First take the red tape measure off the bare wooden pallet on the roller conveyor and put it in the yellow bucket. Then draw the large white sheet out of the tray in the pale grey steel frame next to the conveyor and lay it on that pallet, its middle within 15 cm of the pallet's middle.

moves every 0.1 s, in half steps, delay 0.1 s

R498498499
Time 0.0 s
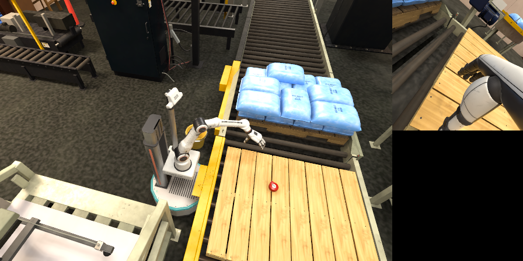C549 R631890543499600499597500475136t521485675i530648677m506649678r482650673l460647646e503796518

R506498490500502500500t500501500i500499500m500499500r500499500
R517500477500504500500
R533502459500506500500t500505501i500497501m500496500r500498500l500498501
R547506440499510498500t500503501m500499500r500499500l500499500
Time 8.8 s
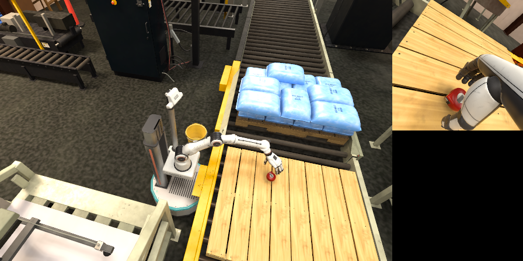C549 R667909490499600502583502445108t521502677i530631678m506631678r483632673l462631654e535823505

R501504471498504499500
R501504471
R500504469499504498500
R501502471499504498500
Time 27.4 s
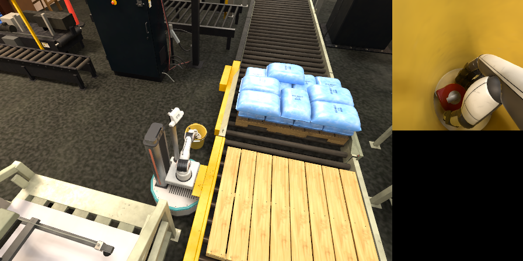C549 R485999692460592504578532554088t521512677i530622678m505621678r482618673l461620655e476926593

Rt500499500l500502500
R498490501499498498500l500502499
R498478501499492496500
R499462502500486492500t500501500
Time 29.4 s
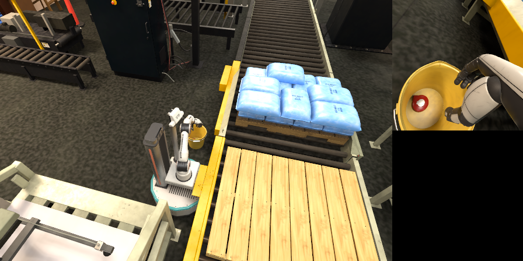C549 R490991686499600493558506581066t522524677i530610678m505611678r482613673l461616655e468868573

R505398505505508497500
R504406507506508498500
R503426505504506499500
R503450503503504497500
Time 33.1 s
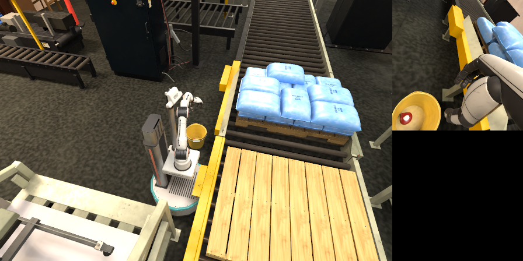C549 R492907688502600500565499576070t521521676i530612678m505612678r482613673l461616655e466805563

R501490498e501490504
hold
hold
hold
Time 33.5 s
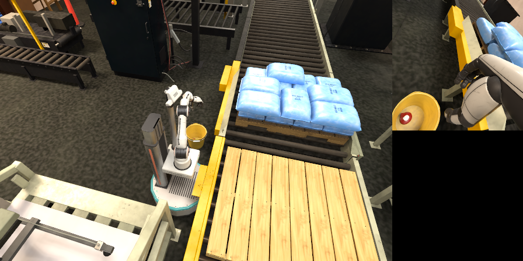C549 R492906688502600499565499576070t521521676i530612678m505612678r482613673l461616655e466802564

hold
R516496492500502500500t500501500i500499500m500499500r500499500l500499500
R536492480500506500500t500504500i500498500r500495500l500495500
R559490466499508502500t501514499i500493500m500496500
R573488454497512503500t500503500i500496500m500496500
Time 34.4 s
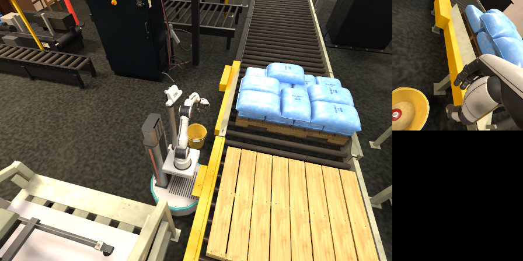C549 R513903675500600497574502567054t522531676i530606678m505607678r482608673l461611655e473797557

R580494428495514503500
R577494424495514503500
R573496421495516503500
R570498418495516503500
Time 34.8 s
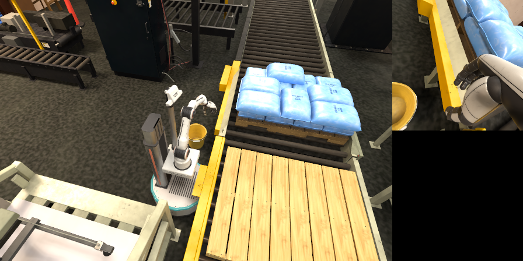C549 R533902657495600495582507557060t521526677i530607678m506607678r482608673l461611655e479792547

R567498415495516503500
R566498413495518503500
R561500410495518505500
R558500406497518505500
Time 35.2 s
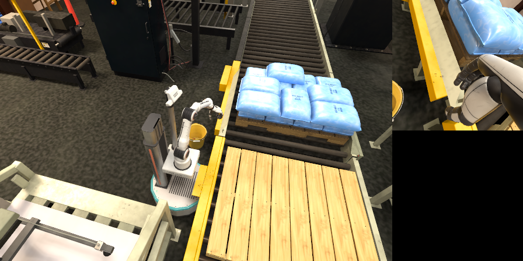C549 R545902641492599493587511548060t521526677i530607678m506607678r482608673l461611655e481789541

R554498405497518505500
R550498406497516505500
R547498403497518505500
R545500402497518505500
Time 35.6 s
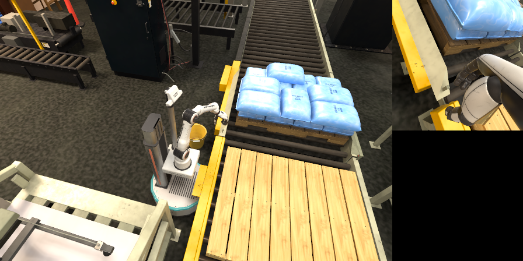C549 R558902618485599494593516534060t521526677i530607678m506607678r482608673l461611655e483786531

R542498398497518505500
R538498399497518505500
R535496396499520504500
R531496395499520504500
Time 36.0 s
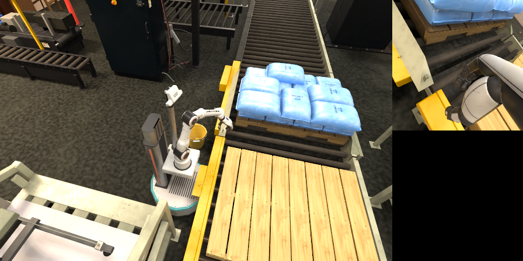C549 R567902596480598496596520520060t521526677i530607678m506607678r482608673l461611655e482783522

R526496394501520504500
R524496393501520504500
R522494393501522504500m500501500
R520492392503522503500
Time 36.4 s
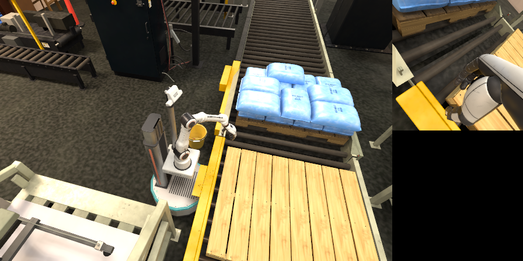C549 R572902576477597501597523508060t521526677i530607678m505607678r482608673l461611655e479782517

R515492391502522501500
R515490389502522499500
R511490392504522499500
R509490392503522497500
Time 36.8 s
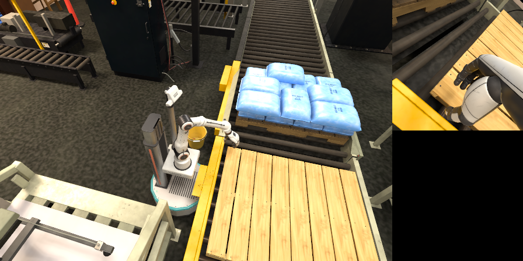C549 R576900549476597510596525490061t521526677i530607678m505608678r482608673l461611655e473780509

R507488391503522495500
R506484389503522495500
R504484389502522493500
R503484392501522489500
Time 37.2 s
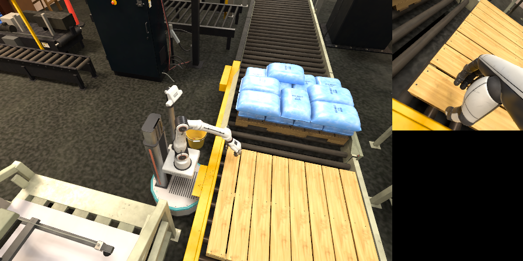C549 R578897526482596519594523475061t521526677i530607678m505608678r482608673l461611655e465780506

R504482394499520488500
R501480392497520488500
R502478394495518487500
R502476394494518483500
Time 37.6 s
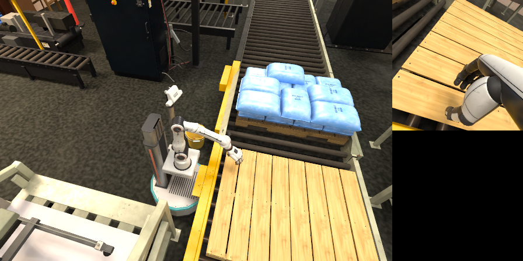C549 R579893503493597522591515460061t521526677i530607678m505608678r482608673l461611655e459780506

R500476397491518482500
R498474397489516482500
R498470397487514483500
R497468400485514481500
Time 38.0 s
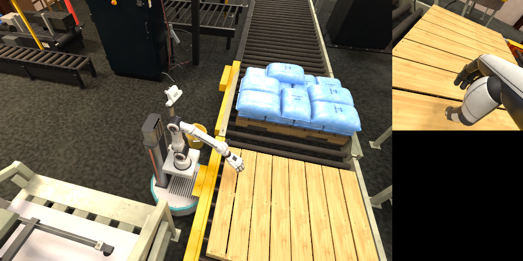C549 R580889483507598518587503450061t521526677i530607678m505608678r482608673l461611655e455780507

R493466403483514482500
R491462401481514482500
R487460402479514483500
R483458403479512483500
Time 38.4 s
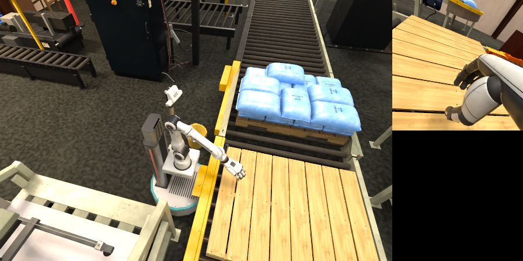C549 R580881461522597507580486442061t521526677i530607678m505608678r482608673l461611655e451780510

R480458406479512483500
R475456405478514485500
R472454406478514485500
R466452408478512485500
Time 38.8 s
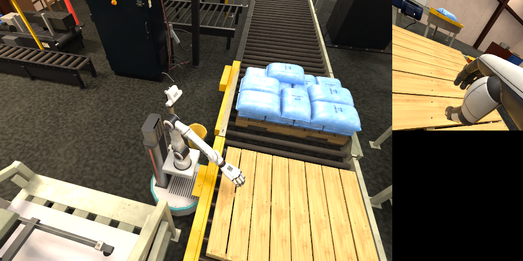C549 R577872440534593490571467438061t521526677i530607678m505608678r482608673l461611655e449781514

R460452409476512488500
R454450411477514490500
R451450414479514489500
R448452418479516491500
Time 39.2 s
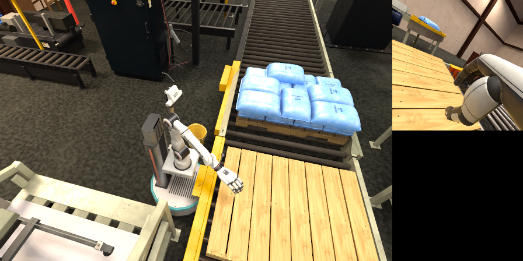C549 R569862420541587472561451438061t521526677i530607678m505608678r482608673l461611655e448782518

R443452422480516493500
R437452425480518493500
R434454428480518495500
R433456431480518495500
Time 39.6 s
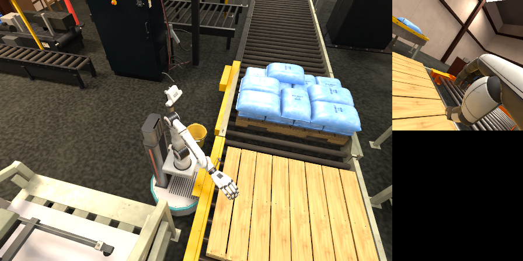C549 R556850401542578453549437440061t521526677i530607678m505608678r482608673l461611655e449782523

R429456434483518496500
R424458437485520498500
R423460441487520497500
R420460444487522497500
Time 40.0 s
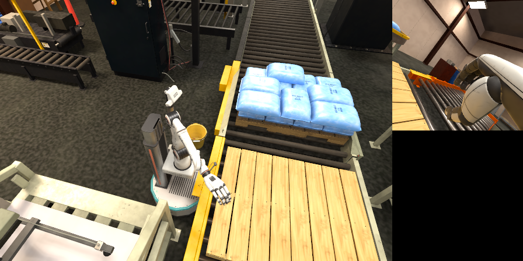C549 R540841386537570440539429441061t521526677i530607678m505608678r482608673l461611655e451783526

R416462445487522499500
R422466452489520499500
R453480471494512500500
R483490490496506501500
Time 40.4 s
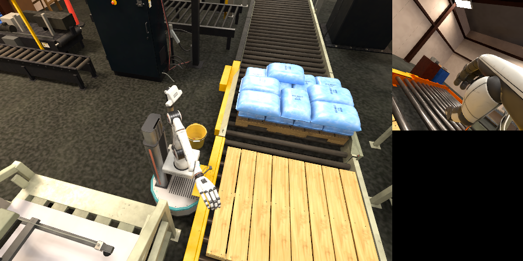C549 R523833375530565430529424442061t521526677i530607678m505608678r482608673l461611655e453783528

hold
hold
hold
hold
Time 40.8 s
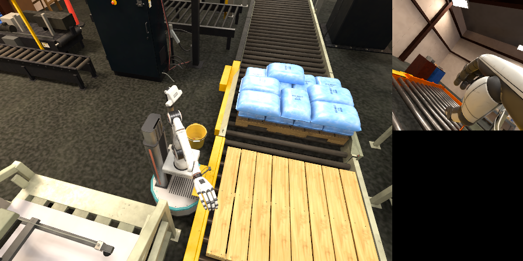C549 R522832374528564429529423442061t521526677i530607678m505608678r482608673l461611655e453783528

R502502499
hold
hold
hold
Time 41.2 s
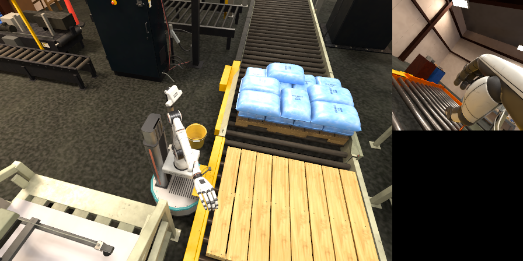C549 R522833374528564429529423443061t521526677i530607678m505608678r482608673l461611655e453783528

R463486483498508499500
R425472464493516498500
R409466459491520498500
R408468462492522500500
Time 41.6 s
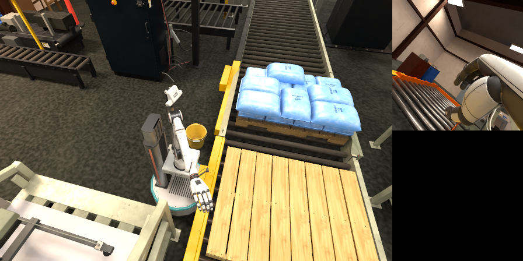C549 R509828368522561424523421443061t522526677i530607678m506608678r482608673l461611655e456783529

R406468464492522500500
R403468467492522500500
R402470472494522500500
R402470474494522502500
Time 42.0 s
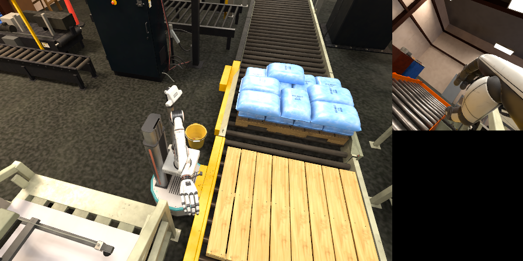C549 R488821361511557419513418444061t522526677i530607678m506608678r482608673l461611655e459783529

R401470476492522502500
R401472478492524502500
R398472483494524502500
R399474485494522502500
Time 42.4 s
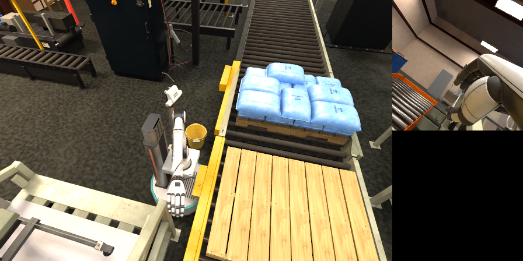C549 R469816356499554416506416446061t522526677i530607678m506608678r482608673l461611655e462783528

R398476487494522502500
R398480489496522501500
R395482492496524501500
R395482494496524501500
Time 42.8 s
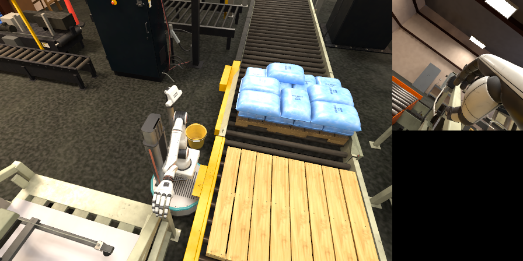C549 R446811354487551415498414448061t522526677i530607678m506608678r482608673l461611655e465782526

R396488498496522501500
R395492500496522501500
R393496501498522499500
R395502502499522498500
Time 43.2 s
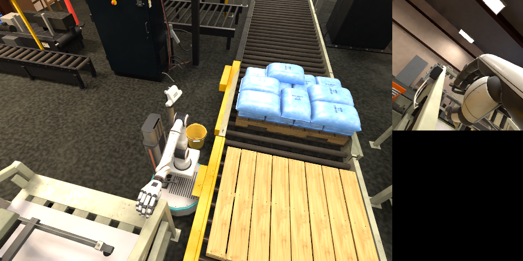C549 R422809353474550417490413451061t522526677i530607678m506608678r482608673l461611655e467781521

R394508505500522500500
R396514506502522499500
R397516508501522498500
R397522510501520498500
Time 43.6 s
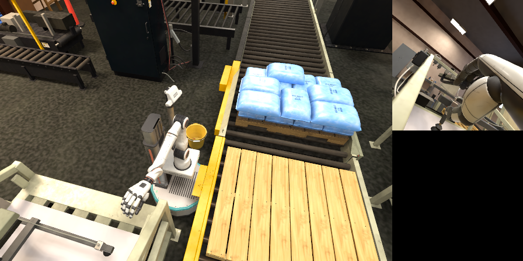C549 R399811354463551422481414452061t522526677i530607678m506608678r482608673l461611655e466780514

R398526512503520495500
R400530513503520495500
R403534515503520497500
R403538515503518497500
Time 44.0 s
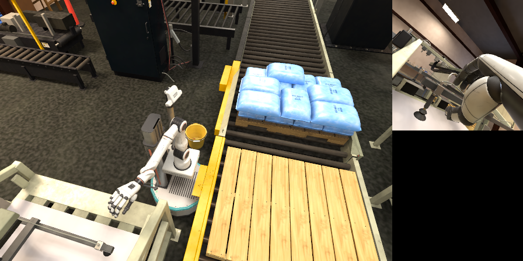C549 R374819357454555430470416454061t522526677i530607678m506608678r482608673l461611655e461779504

R405540516503518495500
R406544518505518495500
R407546518505516497500
R409548517505516497500
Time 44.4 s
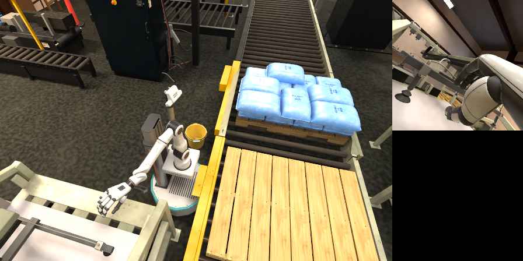C549 R352829361449559438462420455061t522526677i530607678m506608678r482608673l461611655e454780495

R411552517503516495500
R412554519503514495500
R414556518505514497500
R416556518505514497500
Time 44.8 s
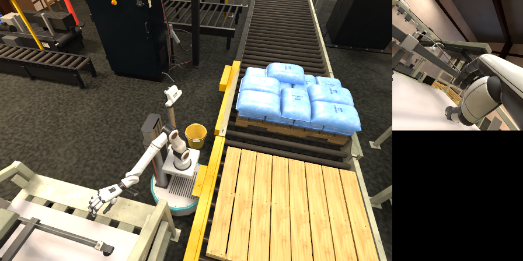C549 R335840365446563444455422456061t522526677i530607678m506608678r482608673l461611655e447782489

R418560519503512497500
R418562519503512497500
R420562519504512499500
R421562521504512499500
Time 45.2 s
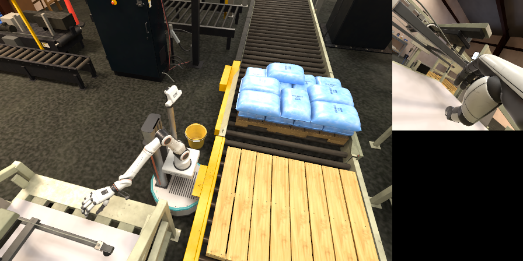C549 R316853369444567451448426458061t522526677i530607678m506608678r482608673l461611655e436787481

R421566522503510497500
R424566524502510499500
R426568525502510499500
R430566526502510499500
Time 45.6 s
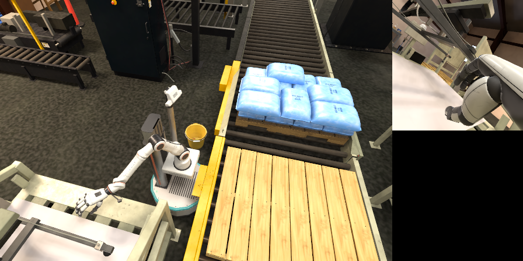C549 R299868374442569457444428460061t522526677i530607678m506608678r482608673l461611655e424794475

R439560526502508499500
R452548523502506499500
R470532518500506500500
R484518510501504502500
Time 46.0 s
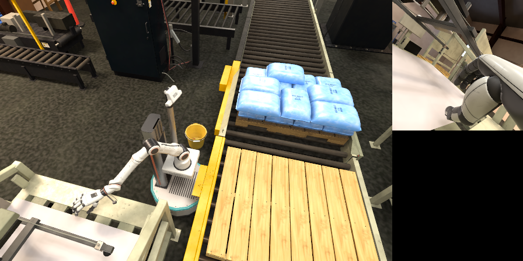C549 R286882380441571461440430462061t522526677i530607678m506608678r482608673l461611655e413803471

R495506505
hold
hold
hold
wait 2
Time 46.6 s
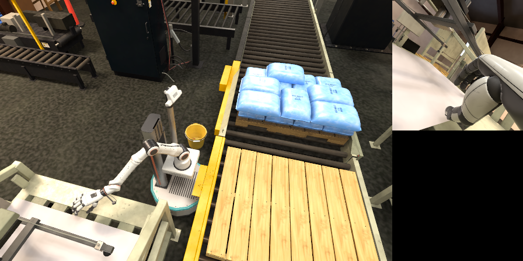C549 R285882380440571462440429462061t522526677i530607678m506608678r482608673l461611655e412804471

R502496501
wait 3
R497516497
R494536491
R491550488
R489552488
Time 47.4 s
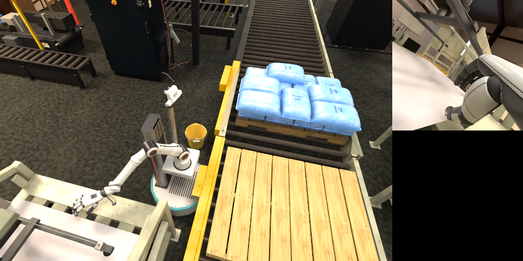C549 R284888379440571462440430462061t522526677i530607678m506608678r482608673l461611655e409808468

R489554490
R492552492
R494540493
R497530497
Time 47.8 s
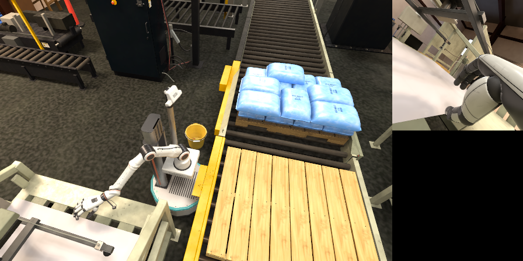C549 R281899377440571462440430462061t522526677i530607678m506608678r482608673l461611655e405814465

R500522500
R500522500
R498524501
R498520499
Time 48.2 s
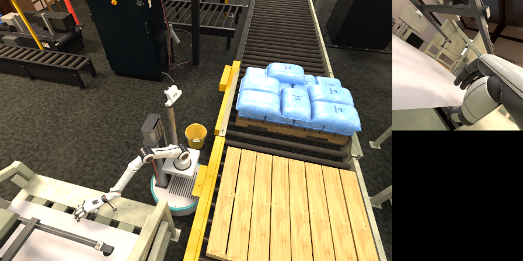C549 R280906376440571462440429462061t522526677i530607678m506608678r482608673l461611655e402819463

R497514490
R495504483
R495500481500500500500
R497498480
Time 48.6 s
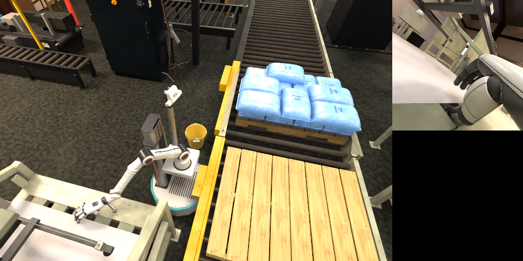C549 R279909374440571462440429462060t522526677i530607678m506608678r482608673l461611655e401821462

R497498480
R495496481
R496486485
R497474488
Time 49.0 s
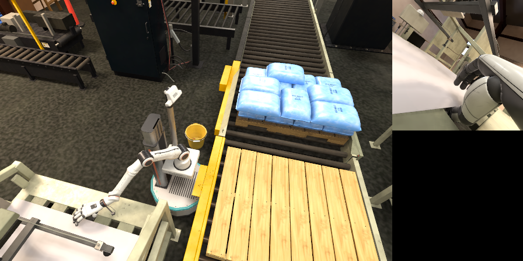C549 R278909369441571462440430462061t521526677i530607678m506608678r482608673l461611655e400824460

R497468490499500502500
R498470492499498504500
R501478496499496511500
R504482499496494516500
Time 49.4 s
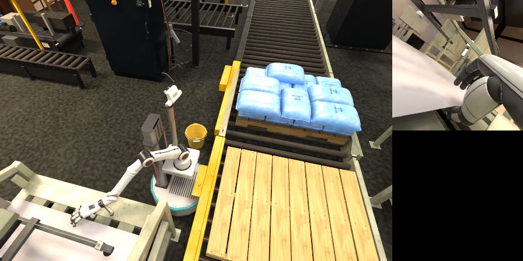C549 R277904367440570462441429462061t521526677i530607678m506608678r482608673l461611655e401823460

R505490503494494516500
R505490503496494516500t500500499
R505490503496494516500
R505488503496494516500
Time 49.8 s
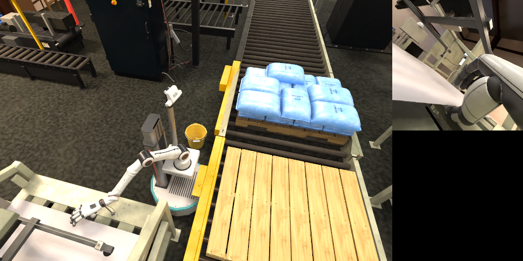C549 R277900367433560457453421461061t522526676i530607678m506608678r482608673l461611655e399825460

R505490503496494516500
R506490500496492517500t500500501
R506490500496492516500
R505488503496494516500
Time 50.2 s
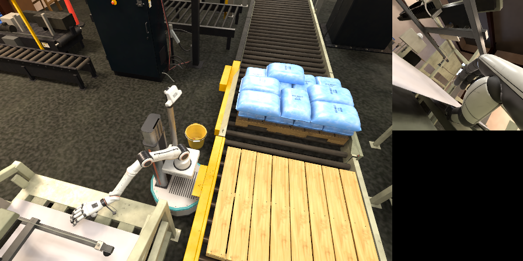C549 R278898367429552452464415462061t521525676i530607678m506608678r482608673l461611655e398826460

R503490503495496514500t500501500
R502494501496496509500
Rt500502500
hold
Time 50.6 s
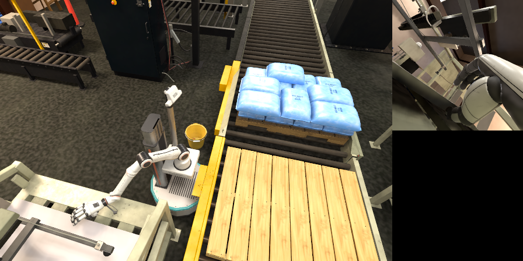C549 R278896367426543448474411463061t521525677i530607678m506608678r482608673l461611655e396829461

R502496501
hold
hold
hold
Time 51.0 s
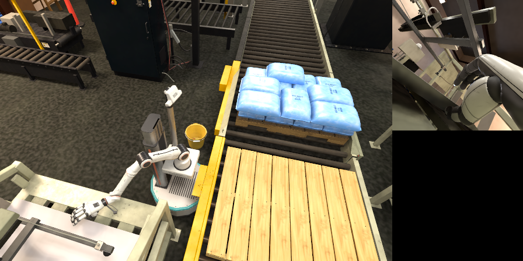C549 R278896367426543448474411463060t522526677i530607678m506608678r482608673l461611655e396829461

hold
Rt500506500i500495500m500495500r500495500l500495500
hold
Ri500495500m500495500r500495500l500495500
Rt500505500i500495500m500495500r500495500l500495500
Rt500505500m500495500r500495500l500495500
